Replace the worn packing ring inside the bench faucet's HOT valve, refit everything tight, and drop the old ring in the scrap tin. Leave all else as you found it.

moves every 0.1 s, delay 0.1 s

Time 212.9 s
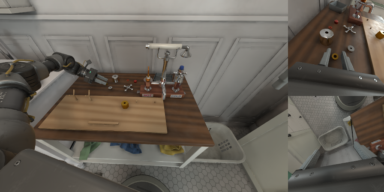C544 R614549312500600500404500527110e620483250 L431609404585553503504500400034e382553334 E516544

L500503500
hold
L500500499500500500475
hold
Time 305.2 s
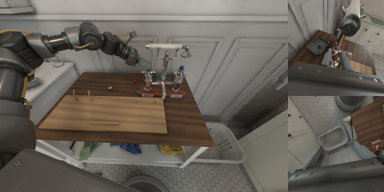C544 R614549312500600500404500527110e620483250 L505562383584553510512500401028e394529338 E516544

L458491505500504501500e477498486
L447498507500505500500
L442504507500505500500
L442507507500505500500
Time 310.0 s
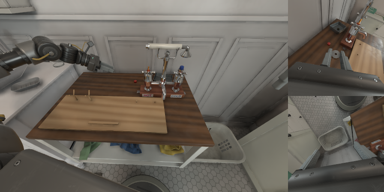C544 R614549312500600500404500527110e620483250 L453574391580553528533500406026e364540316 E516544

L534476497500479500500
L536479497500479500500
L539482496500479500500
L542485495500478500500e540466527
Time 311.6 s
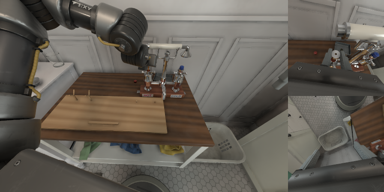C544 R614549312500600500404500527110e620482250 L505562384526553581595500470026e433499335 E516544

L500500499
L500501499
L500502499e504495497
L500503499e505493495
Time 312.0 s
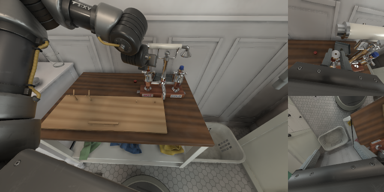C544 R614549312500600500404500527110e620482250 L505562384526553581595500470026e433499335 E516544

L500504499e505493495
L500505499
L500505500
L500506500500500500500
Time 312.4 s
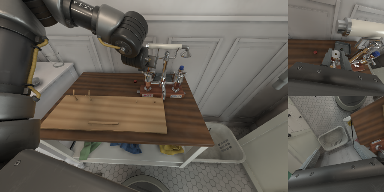C544 R614549312500600500404500527110e620483250 L505564384526553581595500470026e434497334 E516544

L500506500
L500505499
L500505499
L500505500
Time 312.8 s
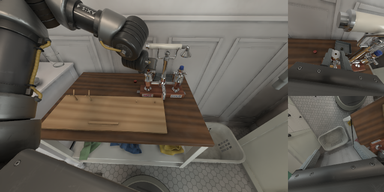C544 R614549312500600500404500527110e620483250 L505566384526553581595500470026e435498335 E516544

L500505500
L500505500
L500505499
hold
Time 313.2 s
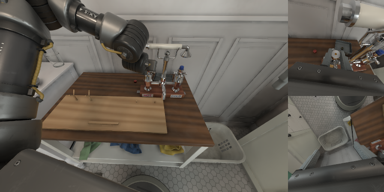C544 R614549312500600500404500527110e620483250 L505568384525553581595500470026e436499336 E516544

hold
L501502499499509500500
L502503499499519500500
L502503499499530500500
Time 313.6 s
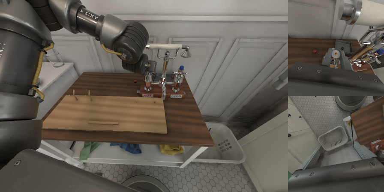C544 R614549312500600500404499527110e620483250 L505569384530553579593501464025e427503338 E516544

L502503498499536500500e415548505
L503504498498543500500
L503504498499549501500
L503504497499554500500e459539496
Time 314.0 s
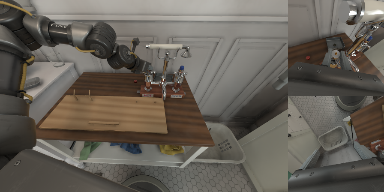C544 R614549312500600500404500527110e621483250 L506569384564553555565500424025e398521338 E516544

L503503497500555500500e487524502
L502503496501554500500
L502504496501553500500
L502504496501552500500
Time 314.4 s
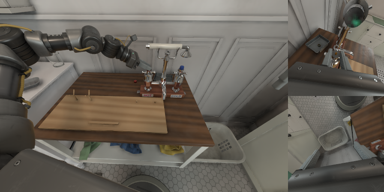C544 R614549312500600500404500527110e620482250 L506568382584553498498499400025e400527341 E516544

L501505497500552499500
L500504497500549499500
L500504497501541499500
R499500501 L500504498501530500513
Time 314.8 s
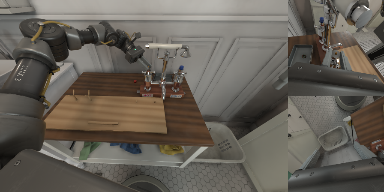C544 R614549312500600500404500527110e620482250 L505568381569553450442499419025e423525347 E516544

L500504498501516499500
R498499500 L501504499
hold
L500499500500499500500
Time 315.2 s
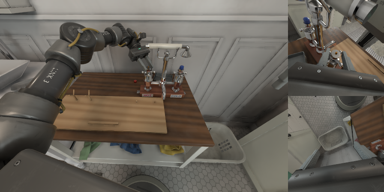C544 R614549313500600500404500527110e620482250 L505569380553553434422500438038e441529349 E516544

L501499500500491500500
L501500501500481500500
L500500502500467500500
L500499502500457500500
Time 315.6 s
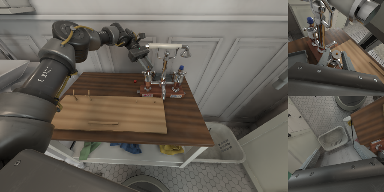C544 R614549312500600500404499527110e619482250 L506570381563553443433500426038e426526348 E516544

R499499499 L499498503501450500500e409507480
L499497503501447500500
L500496504500446500500
L500496503500447500500
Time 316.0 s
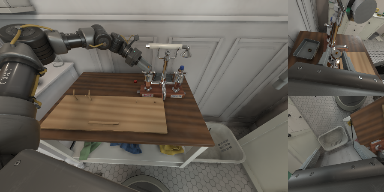C544 R614549312500600500404500527110e620482250 L507570382583554486483500401038e402528342 E516544

L500498503500445500500e490487491
L498499503500443500500
L498499503501446500500
L498498503501452500500
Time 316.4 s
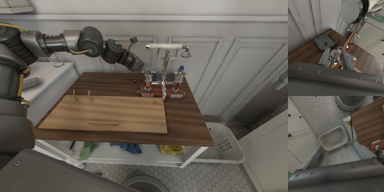C544 R614549312500600500404500527110e620483250 L506569383572554544553499415038e396525338 E516544

L499498503502459501500
L498497503501466501500
L498497502501472501472e576460489
L498498501501483500500
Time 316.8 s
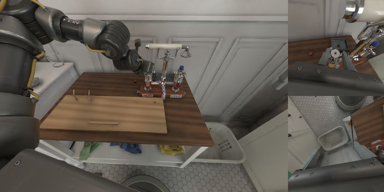C544 R614549312500600500404500527110e620483250 L505569383538553576590500456038e423507339 E516544

hold
L500500500500498500500
L500500500499501501500
L501501500499509501500
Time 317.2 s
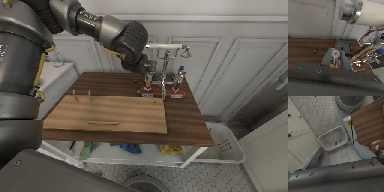C544 R614549312500600500404500527110e620483250 L505568384526553581595500469026e435501337 E516544

L502501499499520500500e447520506
L503502499499530500500
L503502499499537500500
L503502498499543500500
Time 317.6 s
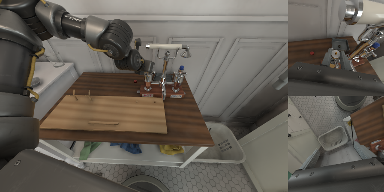C544 R614549312500600500404500527110e620483250 L505568384543553573586500449026e418508339 E516544

L503502498499549500500
L503502497500553500500e464536496
L503501497500554499500
L502502497500554499500
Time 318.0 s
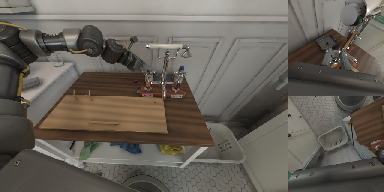C544 R614549312500600500404500527110e621483250 L506568383577554534540500409026e394526338 E516544

L502502497501553500500
L502502497501552500500
L502502497500551500500
R499500500 L500502497500547499500
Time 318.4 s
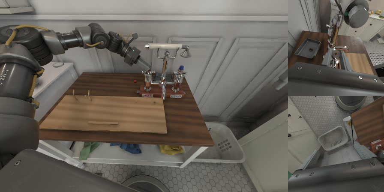C544 R614549312500600500404500527110e620483250 L505568382580554474470499405026e407527344 E516544

L500501497501539499500
L500501498501529500500
L500501498501516500500
R499498499 L501501498
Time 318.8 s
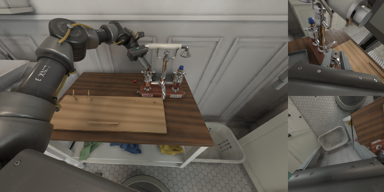C544 R613550312500600500404500527110e619483250 L505568381554553435423499436026e441528349 E516544

hold
hold
L500500500
hold
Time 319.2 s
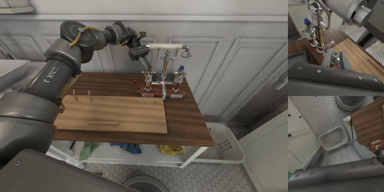C544 R614549312500600500404500527110e620482250 L505568381553554434422500437026e442528349 E516544

hold
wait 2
L500500500500500500512
hold
hold
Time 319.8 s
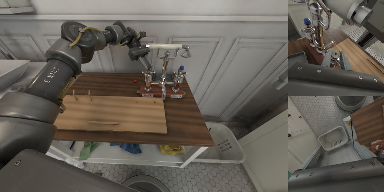C544 R614549312500600500404500527110e620482250 L505568381552554434422500438026e442528349 E516544

hold
hold
hold
L501500499500496500500
L502501500500488499500
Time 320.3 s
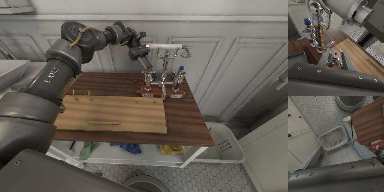C544 R614549312500600500404500527110e620482250 L505568381553554434422500438038e442528349 E516544

L502501500500475499500
L501501501500462500500
L500500502500454501500
L499498503500450500500
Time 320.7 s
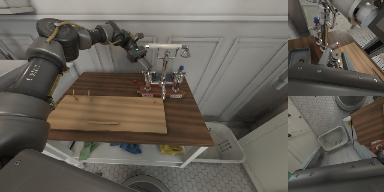C544 R614549312500600500404500527110e620482250 L507569381573553456449500414038e415527346 E516544

L499498504500448500500
L499497504500446500500
L500498503500445500500e472498486
L499499503501443500500
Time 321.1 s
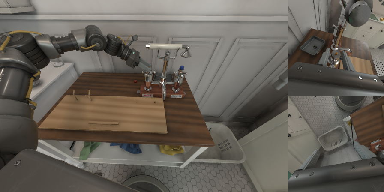C544 R614549312500600500404500527110e620482250 L507569382583554513516499401038e394532339 E516544

L498500503501443500500
R501501500 L498499503501449500500
L499498502501456500500
L498498502501462501500
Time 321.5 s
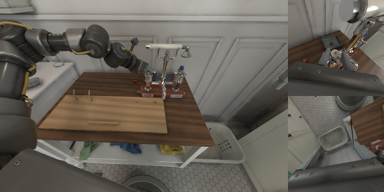C544 R614549312500600500404500527110e620483250 L506569383555554564576499435038e409519341 E516544

L499498502501468501500e583450493
L498498502501476501472e568458487
L498498502501486501500
hold
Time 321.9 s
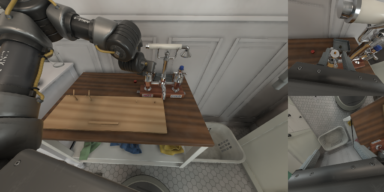C544 R614549312500600500404500527110e620483250 L505569383530553579594500465036e430506340 E516544

L501499500500499500500
L501500500500504500500
L502500500500512500500
L503501499499523500500
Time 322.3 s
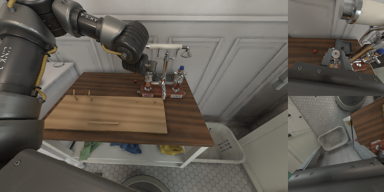C544 R614549312500600500404500527110e620483250 L505569384527553580595500468027e434504339 E516544

L503501499499532500500
L503501498499539500500e416551499
L504502498499545500500
L504501498499551500500
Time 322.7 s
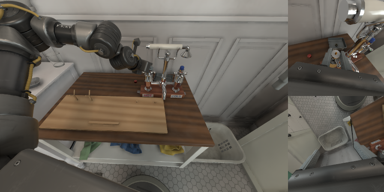C544 R614549312500600500404500527110e621483250 L506569384554554565577500436027e408518341 E516544

L504501497500555499500e474530497
L503501497500556499500
L503501497500554499500
L503502497500552500500
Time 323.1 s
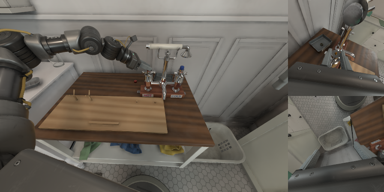C544 R614549312500600500404500527110e620483249 L506569382584554506507500400027e397531340 E516544

R500500500 L502502497500550500500
L501502497500548499500
L501502497500544499500
R499499500 L500501498500535499500
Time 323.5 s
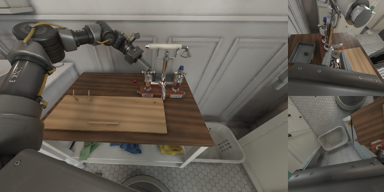C544 R614550313500600500404500527110e620483250 L505569381573553457450499414027e418526346 E516544

L500501498501525500511
L501501498501513500500
hold
hold
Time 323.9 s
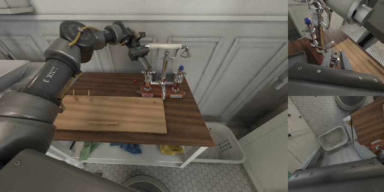C544 R613549313500600500404500527110e620482250 L505569381552553433421500438027e443528349 E516544

R501500498
L501500499
L501499500500496500500
L502500501499488500500
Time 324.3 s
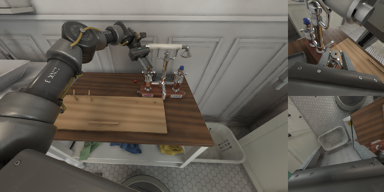C544 R614549312500600500404500527110e620483250 L505569381552553434421500438038e443528349 E516544

L501501502499477500500
L501500502500465500500
L500500502501456500500
L499499502501451500500
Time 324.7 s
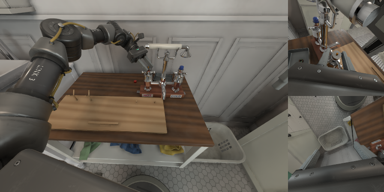C544 R614550312500600500404500527110e620483250 L506570381568553449441499420038e426526348 E516544

L498498503500449500500
R500500500 L499497504500447500500
L500498504500445500500
L500499503500443500500e492488493
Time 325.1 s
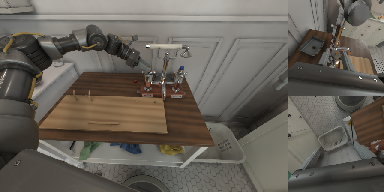C544 R614549312500600500404500527110e620483250 L507569382584554510512500401038e394534340 E516544

L499499503500443500500
L498500503501447500500
L498499503501454500500
L498499502501460500500
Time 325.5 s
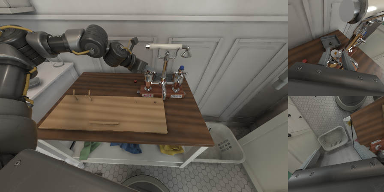C544 R614549312500600500404500527110e620483250 L506569383557554562574499433038e408522342 E516544

L499498502501467501500e584447495
L499498501501474501472e574451487
L498498502501484501500
hold
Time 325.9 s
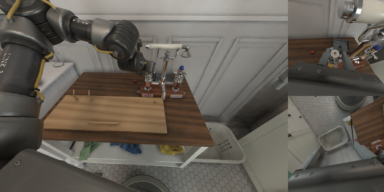C544 R614550312500600500404500527110e620483250 L505569384528553580594500467031e433505340 E516544

hold
L501500500500503501500
L502500500500511501500
L502501499499520500500
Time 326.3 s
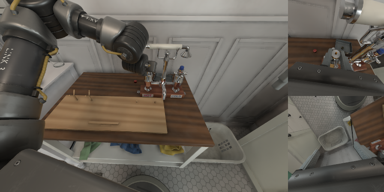C544 R614550312500600500404500527110e620483250 L505569384527553580595500467025e430506340 E516544

L503501499499530500500e425538504
L503501499499536500500
L504502498499543500500
L504502498499548500500
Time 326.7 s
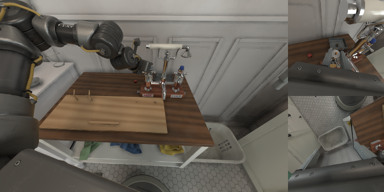C544 R614549312500600500404500527110e620483250 L506569384552554566579500438025e409518341 E516544

L504501497500554500500e464534494
L503501497500555499500e493519502
L503501497500555499500
L503502497500553499500
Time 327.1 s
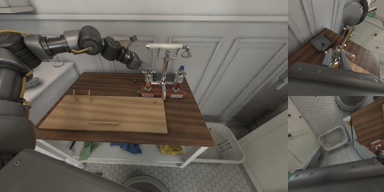C544 R614549312500600500404500527110e620482250 L506569382584554511513499401025e396531340 E516544

R500500500 L502502497500550499500
L501502497500548499500
L501502497500546499500
L500501497500539499500
